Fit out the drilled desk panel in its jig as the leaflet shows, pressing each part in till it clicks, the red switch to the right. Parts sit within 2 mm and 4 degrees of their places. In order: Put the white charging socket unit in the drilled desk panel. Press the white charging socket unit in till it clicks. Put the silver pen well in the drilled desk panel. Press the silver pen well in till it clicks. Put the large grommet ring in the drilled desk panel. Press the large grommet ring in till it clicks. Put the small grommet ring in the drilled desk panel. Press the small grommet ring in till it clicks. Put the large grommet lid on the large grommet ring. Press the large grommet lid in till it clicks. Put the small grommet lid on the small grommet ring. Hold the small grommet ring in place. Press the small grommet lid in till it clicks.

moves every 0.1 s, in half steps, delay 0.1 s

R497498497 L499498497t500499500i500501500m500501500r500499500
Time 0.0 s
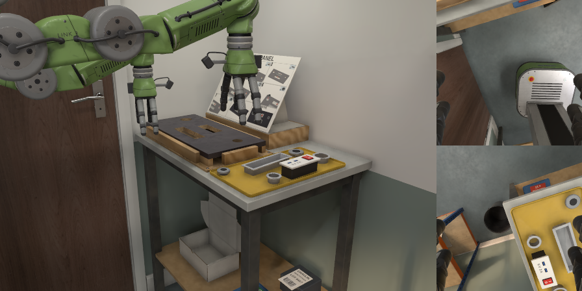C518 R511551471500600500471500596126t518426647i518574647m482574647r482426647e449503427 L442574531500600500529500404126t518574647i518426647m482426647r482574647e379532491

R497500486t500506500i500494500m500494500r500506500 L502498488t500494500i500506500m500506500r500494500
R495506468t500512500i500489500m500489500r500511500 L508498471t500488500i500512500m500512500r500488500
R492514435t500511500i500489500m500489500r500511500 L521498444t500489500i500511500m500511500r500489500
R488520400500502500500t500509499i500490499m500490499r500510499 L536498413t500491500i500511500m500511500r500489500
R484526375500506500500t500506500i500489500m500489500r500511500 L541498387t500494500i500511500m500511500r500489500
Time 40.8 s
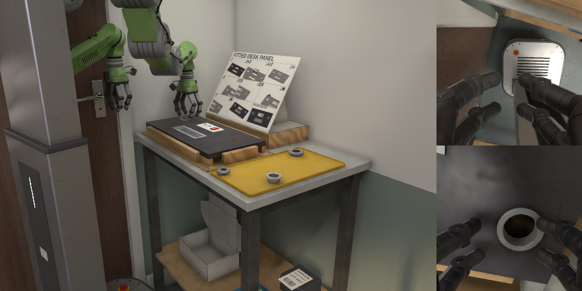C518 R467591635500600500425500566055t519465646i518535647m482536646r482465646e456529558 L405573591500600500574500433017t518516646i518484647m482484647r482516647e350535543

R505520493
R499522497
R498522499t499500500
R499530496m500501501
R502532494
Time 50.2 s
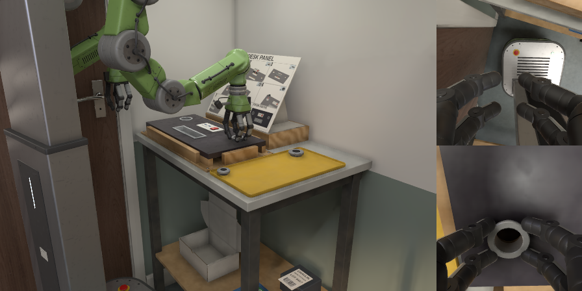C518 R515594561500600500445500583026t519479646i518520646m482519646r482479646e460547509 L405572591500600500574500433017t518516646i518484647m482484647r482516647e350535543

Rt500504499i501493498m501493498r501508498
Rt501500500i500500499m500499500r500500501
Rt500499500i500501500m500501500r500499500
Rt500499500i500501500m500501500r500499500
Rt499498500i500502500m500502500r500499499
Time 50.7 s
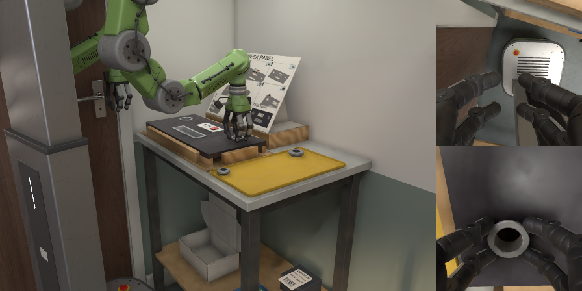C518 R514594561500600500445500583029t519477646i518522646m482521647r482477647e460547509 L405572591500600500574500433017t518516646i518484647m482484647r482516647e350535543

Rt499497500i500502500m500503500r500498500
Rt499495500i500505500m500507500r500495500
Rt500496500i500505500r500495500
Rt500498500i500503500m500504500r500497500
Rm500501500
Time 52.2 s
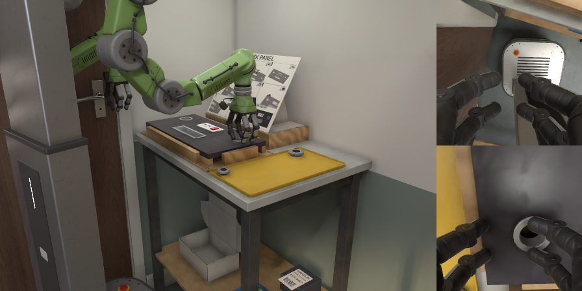C518 R518593555500600501444499583038t518472647i518526645m482526646r482472647e460547508 L404572591500600500574500433017t518516646i518484647m482484647r482516647e350535543

R501532496i500503502
Rm500503502
Ri500505503m500504502
Ri500506504m500505503
hold
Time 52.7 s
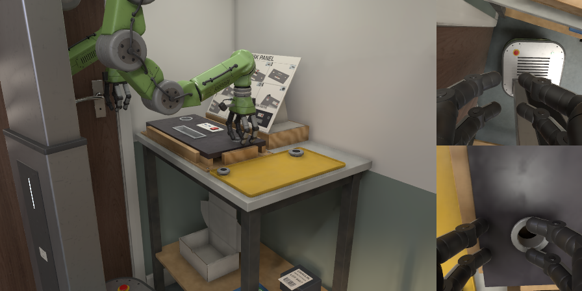C518 R518594555500600503444497583037t518472647i518525644m482525645r482472647e460548508 L404572590500600500574500433017t518516646i518484647m482484647r482516647e350535543

R501516496t500494500i500513504m500513503r500494500
R501496496t500490500i500521504m500520503r500489500
R503482492494502498500i500522503m500521502
R508474484i500519500
R516474463498514499500i500501499m500499499
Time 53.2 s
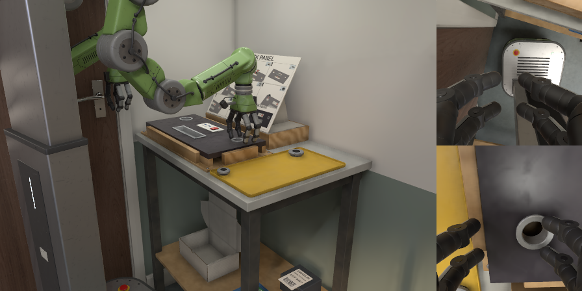C518 R520591553500600500445500583068t518462647i518546648m482546648r482462647e460546508 L405573591500600500574500433017t518516646i518484647m482484647r482516647e350535543

R526480439500534500500i500493499m500494499
R536488426501548498500i500492499m500493499
R540496425498554499500i500495499
R547500436497558501500
R557500455498558499500
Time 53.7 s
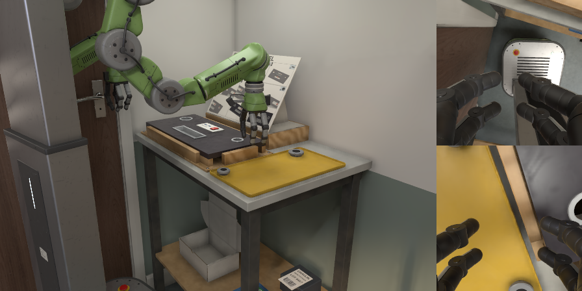C518 R529588536500600500485500599062t518462647i518539647m482539647r482461647e462546505 L405572591500600500574500433017t518516646i518484647m482484647r482516647e350535543

R564500481498556499500i500499500
R566498507498556499500
R563498525501556498500
R559498537501556498500
R557498547501556498500
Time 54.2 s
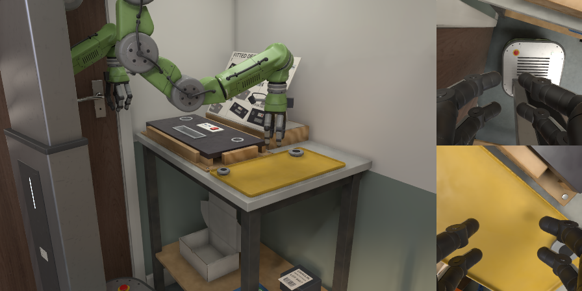C518 R545588536499600500533500594061t518462647i518539647m482539647r482461647e474545509 L405572591500600500574500433017t518516646i518484647m482484647r482516647e350535543

R556498550501556498500
R555502554501556498500
R558508557501556498500
R551522553501546496500
R537540539501532496500
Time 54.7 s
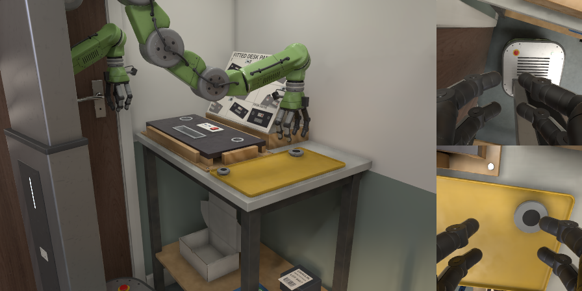C518 R563591552499600499578501562061t518462647i518539647m482539647r482461647e494539520 L405572591500600500574500433017t518516646i518484647m482484647r482516647e350535543

R521544525501520496500
R507536511
R499522504
hold
R497500501
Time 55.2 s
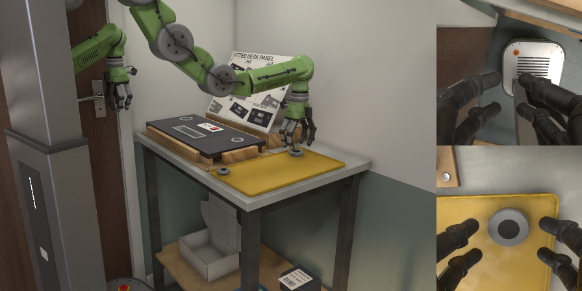C518 R566599555500600499584500555061t518462647i518539647m482539647r482461647e496538522 L405572591500600500574500433017t518516646i518484647m482484647r482516647e350535543

hold
hold
R498516499t500505500i500495500m500495500r500505500
R499532497
R497532497t500505500i500495500m500495500r500505500
R498520499502500501500t500505500i500495500m500495500r500505500
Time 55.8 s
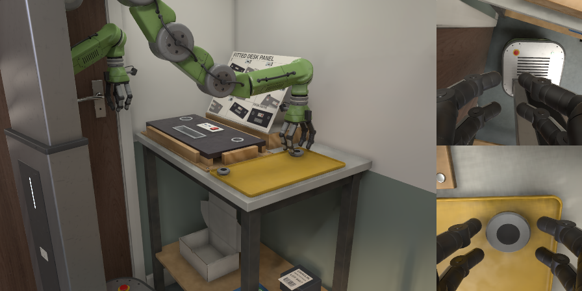C518 R566604555500600500583500555053t518466647i518535647m482535647r482465647e496538522 L405572591500600500574500433017t518516646i518484647m482484647r482516647e350535543

R496510499t500505500i500495500m500495500r500506500
R498502499t500505500i500495500m500495500r500506500
Rt500505500i500495500m500495500r500506500
Rt500505500i500495500m500495500r500506500
Rt500499500i500499500m500499500r500502500
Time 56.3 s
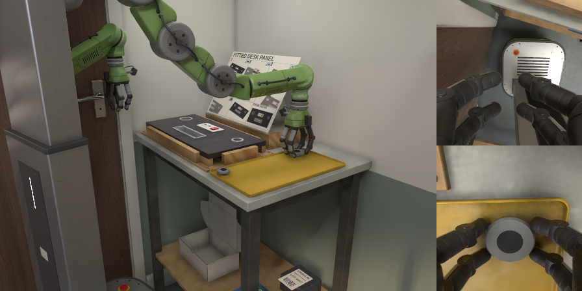C518 R566606555500600500583500555041t518472647i518529647m482529647r482472647e496538521 L405572591500600500574500433017t518516646i518484647m482484647r482516647e350535543

Rt500506498i500491497m500491497r500509497
Rt500512496i500483495m500483495r500517494
Rt500514496i500480494m500481494r500519494
Rt500511497i500484496m500485496r500515496
hold
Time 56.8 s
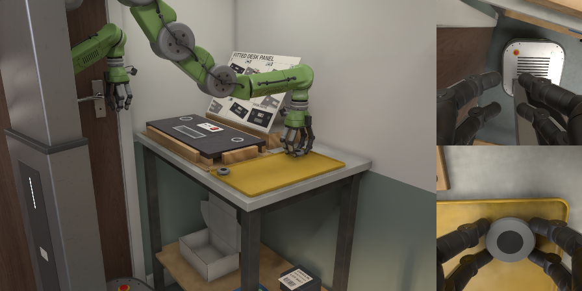C518 R566606555500600500583500555037t519474646i518527646m482527646r482475646e496538521 L405572591500600500574500433017t518516646i518484647m482484647r482516647e350535543

hold
R496496499
hold
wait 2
R496482499
R494462498
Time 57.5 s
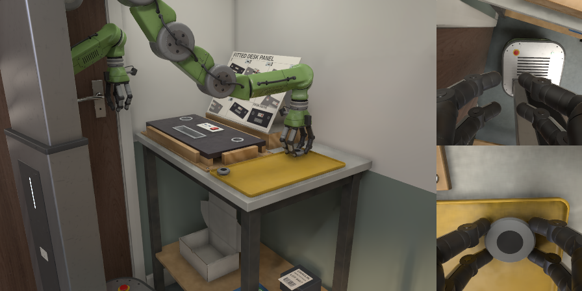C518 R566604555500600500583500555037t519474646i518527646m482527646r482474646e496539521 L405572591500600500574500433017t518516646i518484647m482484647r482516647e350535543

R481434489498496499500
R460414475498490499500t500512497i500482495m500483496r500517495
R431428456500484500500t500513496i500480494m500481495r500520494
R404454443499480502500t500515496i500478493m500479494r500522493
R384480451499478504500
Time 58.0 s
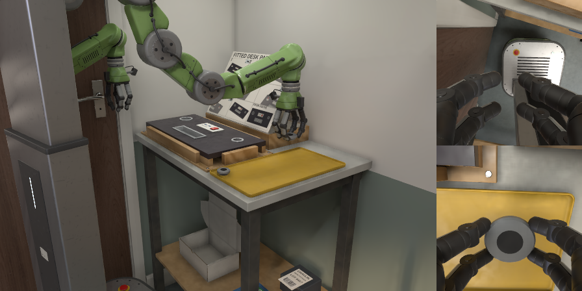C518 R552588546501600501577498564037t519475646i518527646m482526646r482475646e483545514 L405573591500600500574500433017t518516646i518484647m482484647r482516647e350535543

R377494474499476504500
R383500517497476503500t499514495m500479493
R391502558497474503500
R404502586499472504500
R416504601499472502500
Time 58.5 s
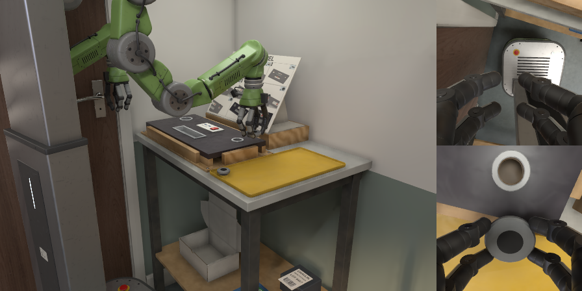C518 R524587551501600500562499579037t519475646i518527646m482526646r482475646e465549510 L405572591500600500574500433017t518516646i518484647m482484647r482516647e350535543

R422502608499472502500
R422500608501472503500
R420500607501470503500
R421500605502470501500
R421498605502472501500
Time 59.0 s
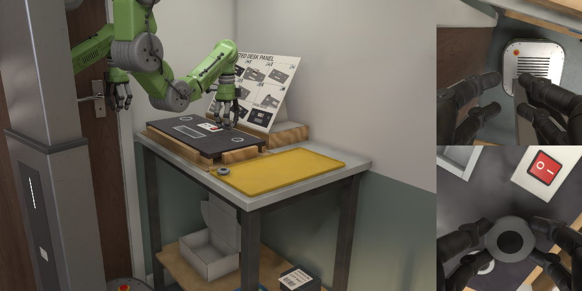C518 R504587580500600499539501592037t519475646i518527646m482526646r482475646e463549519 L405572591500600500574500433017t518516646i518484647m482484647r482516647e350535543

R420498607501474503500
R422498608502474501500
R422498608502474501500
R421498605502476501500
R421498605504478501500
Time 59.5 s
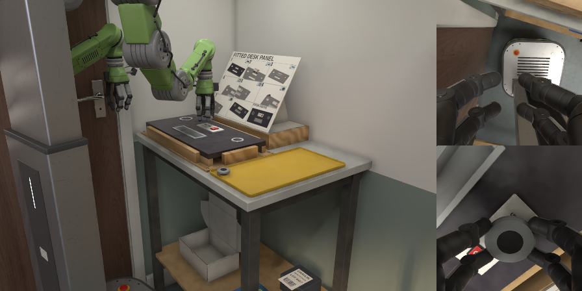C518 R481587612500600498514501599037t519475646i518527646m482526646r482475646e460543541 L405573591500600500574500433017t518516646i518484647m482484647r482516647e350535543

R424498604504480501500
R428500597504484501500
R439504580
R452508561
R468512540
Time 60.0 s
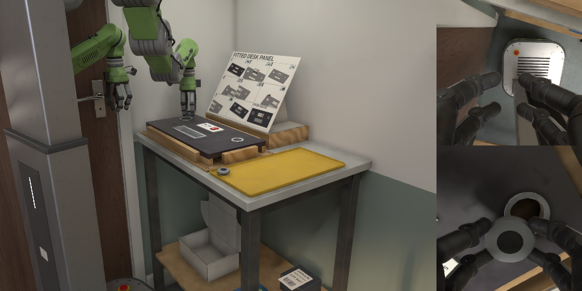C518 R465588635500600499503501600037t519475646i518527646m482526646r482475646e456533557 L405573591500600500574500433017t518516646i518484647m482484647r482516647e350535543

R484514520
hold
hold
R499498497t499509497i501484496m501486496r501514496
Ri501484496m501486496r501514496
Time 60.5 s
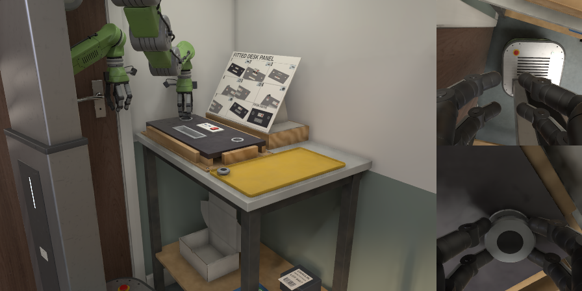C518 R462590639500600500503500600037t519475646i518527646m482526646r482475646e454529562 L405573591500600500574500433017t518516646i518484647m482484647r482516647e350535543

R499500497i501484496m501486496r501515496
R501504498i501484496m501486496r501515496
R501508496
R500508494i501485495m501486496r501515495
R499508496i501485495m501486496r501515495
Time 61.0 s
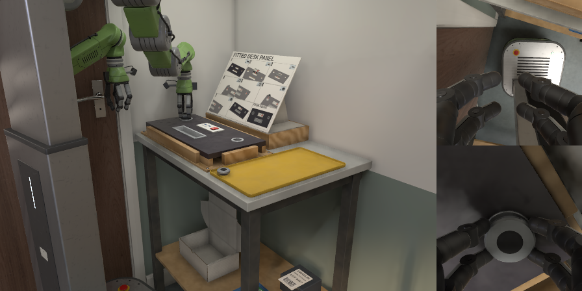C518 R462592639500600500503500600037t518474646i518527646m482527646r482475647e454529562 L405573591500600500574500433017t518516646i518484647m482484647r482516647e350535543

R501508498i501485496m501486496r501515495
hold
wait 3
R499500496
R501502496
R501502496i501485496m501486496r501515496
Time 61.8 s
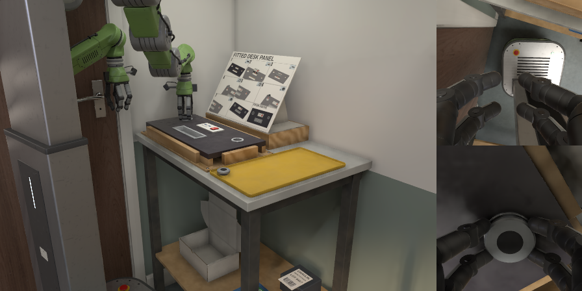C518 R462593639500600500503500600037t518474646i518527646m482527646r482475646e454529562 L405573591500600500574500433017t518516646i518484647m482484647r482516647e350535543

Rt500511497i501483495m501484495r501516495
Rt500513496i501480494m501481494r501518494
Rt500514495i501478493m501479493r501521493
Rt500513496i501480494m501481494r501519494
Rt500506499i500491498m500491498r500509498
Rt500499500i500501500m500501500r500499500
Rt500499500m500501500r500499500
Rt500498500i500501500m500501500r500498500
Rt500498500i500502500m500502500r500498500
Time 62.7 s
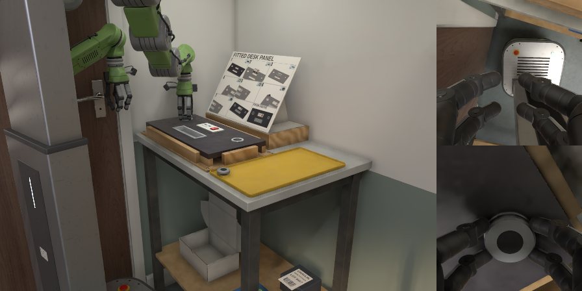C518 R462594638500600500503500600040t519473646i518529646m482528646r482473646e454529562 L405573591500600500574500433017t518516646i518484647m482484647r482516647e350535543

Rt500496500i500504500m500504500r500497500
Rt499495500i500505500m500505500r500495500
Ri500503500m500503500
Rt500498500i500501500
hold
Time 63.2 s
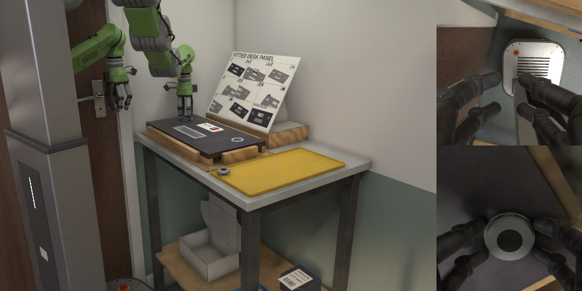C518 R462594638500600500503500600051t518467646i518533646m482533646r482468646e454530561 L405573591500600500574500433017t518516646i518484647m482484647r482516647e350535543

R501488496
R499476496
R499478474
R499490444
R500502447
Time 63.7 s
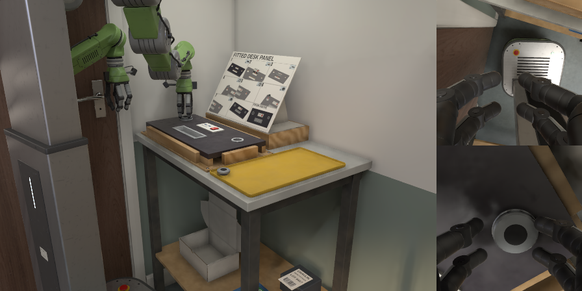C518 R462590633500600501503499600051t519467646i518533646m482533646r482467646e454535556 L405573591500600500574500433017t518516646i518484647m482484647r482516647e350535543

R501506475
R500510494498500499500
R500514500
R500516500
R499520496i500502501m500503501
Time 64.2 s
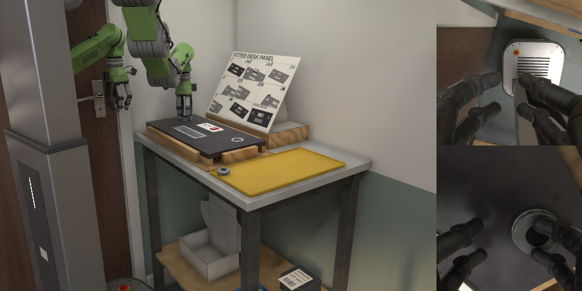C518 R462592631500600501503499600048t519467646i518531645m482530645r482467646e454536554 L405572591500600500574500433017t518516646i518484647m482484647r482516647e350535543

R500520494i500504502
Rm500505502
Ri500505502m500506502
Ri500506502m500507502
Ri500503502m500504502
R500506494t500502500i500498501m500499501r500503500
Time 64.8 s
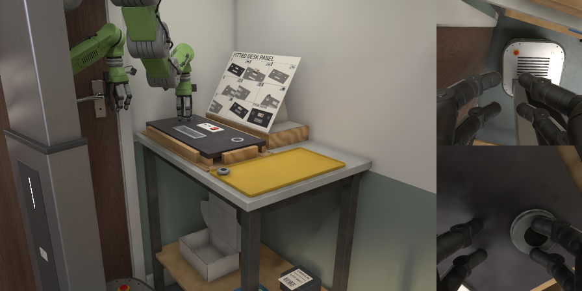C518 R462592631500600502503498600048t519467646i518530645m482530645r482467646e454537554 L404572591500600500574500433017t518516646i518484647m482484647r482516647e350535543

R501490492t500509499i500489499m500489499r500513498
R507484488t500515496i500478494m500478494r500522494
R516480478t500499501i500503501m500503501r500498501
R535486451498496499500
R556490423500492500500t500492502i500513503
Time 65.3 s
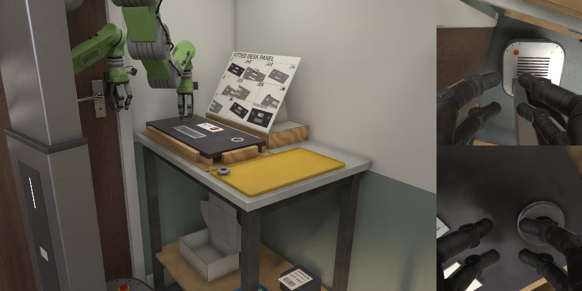C518 R466589626500600500502500600038t519472646i518526646m482525646r482474646e455539550 L405573591500600500574500433017t518516646i518484647m482484647r482516647e350535543

R571496405500488500500
R580498397498486499500m500502500
R583500396498482499500
R581502395498480499500
R581502395496480499500
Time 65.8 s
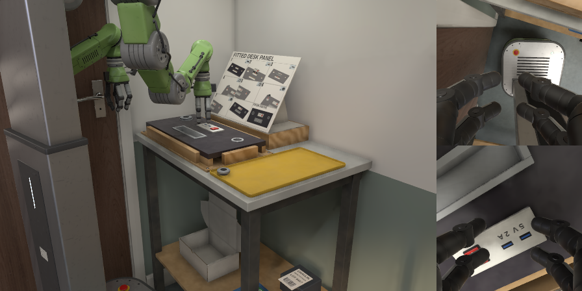C518 R485588602500600502489498599046t519469646i518531647m482531647r482470647e459546533 L405572591500600500574500433017t518516646i518484647m482484647r482516647e350535543

R581500395496480499500
R580500393498478499500
R576500391498478499500
R565500385498478499500
R551500378498478499500
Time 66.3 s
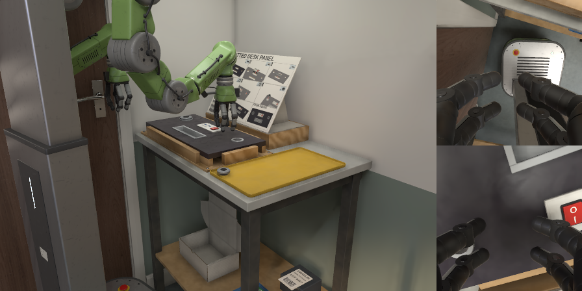C518 R507588570500600501468499595046t519469646i518531647m482531647r482469647e460549513 L405572591500600500574500433017t518516646i518484647m482484647r482516647e350535543

R528502372496480499500
R507500370496480499500
R488500370498480499500
R473500371498482499500
R465506374496484499500
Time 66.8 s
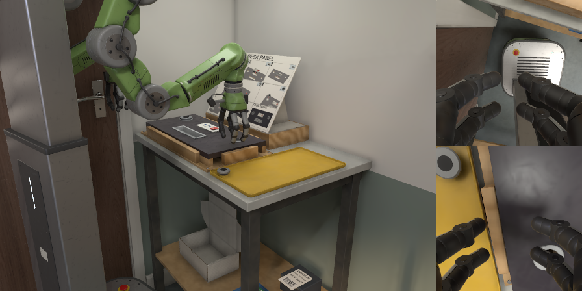C518 R509588539499600502452498588046t519469646i518531647m482531647r482469647e450549500 L405572591500600500574500433017t518516646i518484647m482484647r482516647e350535543

R467516381496484499500
R472532407
R482548440
R490548469
R498536489
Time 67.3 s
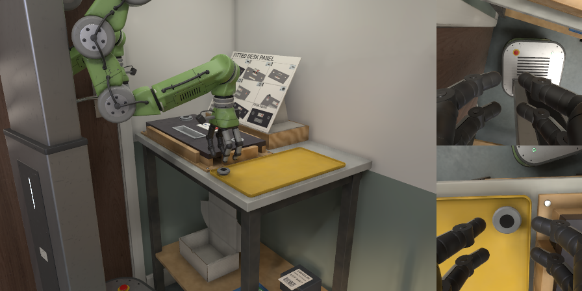C518 R502597514500600501445499583046t519469646i518531647m482531647r482469647e430549493 L404572591500600500574500433017t518516646i518484647m482484647r482516647e350535543

R499520497
hold
R500500500
R500500500500498500500
hold
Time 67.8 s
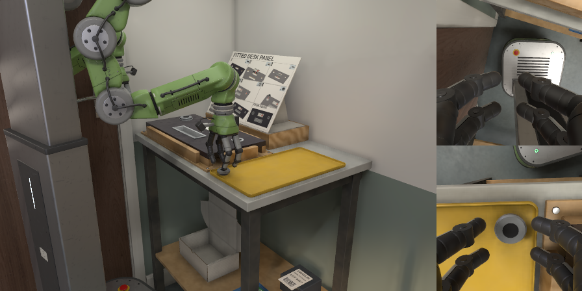C518 R502599514500600500445500583046t519469646i518531647m482531647r482469647e429549493 L405572591500600500574500433017t518516646i518484647m482484647r482516647e350535543

hold
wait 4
R499500502
hold
hold
R500516500t500501500i500499500m500498500r500501500
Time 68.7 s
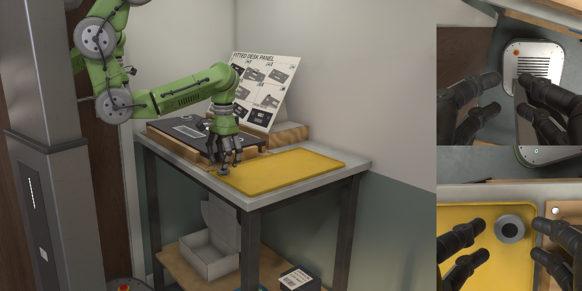C518 R502599514500600500444500583046t519469646i518531647m482531647r482469647e429549493 L405572591500600500574500433017t518516646i518484647m482484647r482516647e350535543

R497530501t500505500i500495500m500495500r500505500
R497530501m500495500
R500522500t500505500i500495500m500494500r500505500
Rt500505500i500495500m500495500r500505500
Rt500505500i500495500m500494500r500505500
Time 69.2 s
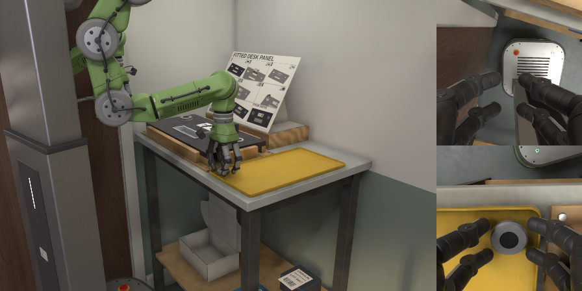C518 R502606514500600500444500583035t519475646i518525647m482525647r482475647e429551492 L405572591500600500574500433017t518516646i518484647m482484647r482516647e350535543

Rt500505500i500495500m500494500r500505500
Rt500505500i500495500m500494500r500505500
Rt500502500i500495500m500494500r500505500
Rt500499500i500499500m500500499r500506500
Rt500506498i500492497m500491497r500508497
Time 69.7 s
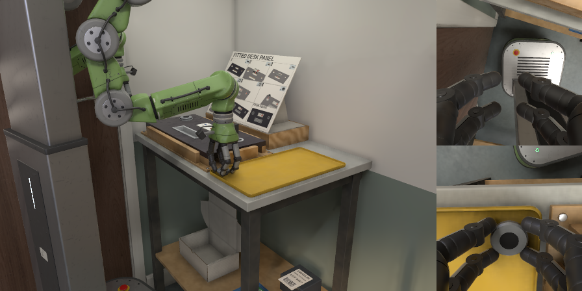C518 R502606514500600500444500583025t519479647i518520647m482519648r482481647e428551492 L405572591500600500574500433017t518516646i518484647m482484647r482516647e350535543

R500502500t500512496i500484494m500483494r500515494
R501498498t500514495i500481492m500480492r500517492
R507486494r500517493
R518470492i500482493r500518493
R543454509t499512495r500518492
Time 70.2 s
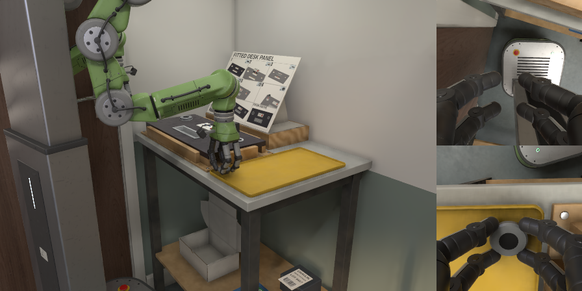C518 R503602513500600500444500583019t520483646i518518646m482516646r482483646e430550493 L405572591500600500574500433017t518516646i518484647m482484647r482516647e350535543

R569444534m500483493r500519492
R584448561t499513495i500481492m500482492r500520491
R587456583m500481492
R565462602
R533468614
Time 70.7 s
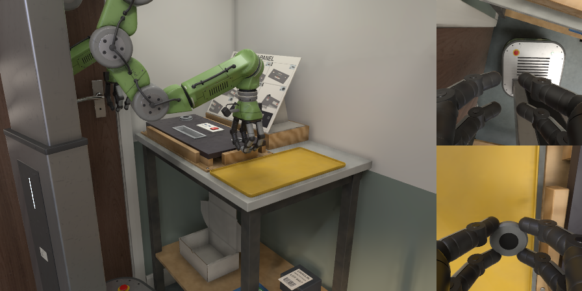C518 R522591528500600500444500583019t520483646i518518646m482516646r482483646e451549499 L405572591500600500574500433017t518516646i518484647m482484647r482516647e350535543

R489478617
R458490610
R450502590
R457510570
R472516541
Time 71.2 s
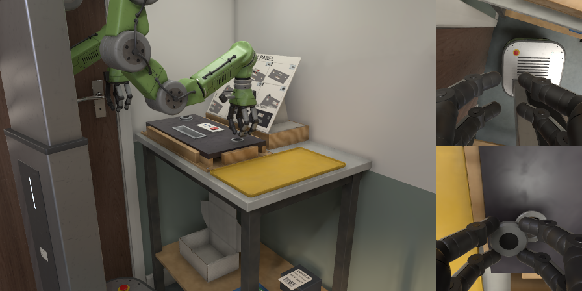C518 R516588558500600499444501583019t520483646i518518646m482516646r482483646e461548510 L405572591500600500574500433017t518516646i518484647m482484647r482516647e350535543

R487518519
hold
R498502499
hold
hold
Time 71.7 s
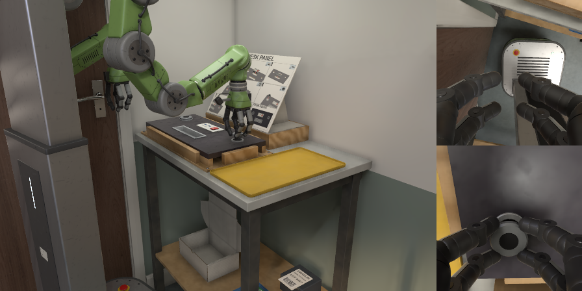C518 R515591561500600500444500583018t520483646i518518646m482516646r482483646e461549510 L405572591500600500574500433017t518516646i518484647m482484647r482516647e350535543

hold
hold
R500502500
R498506499t498512495i501481492m501481492r501520492
R498510499i501481492m501481492r501520492
R499510497i501481492m501481492r501520492
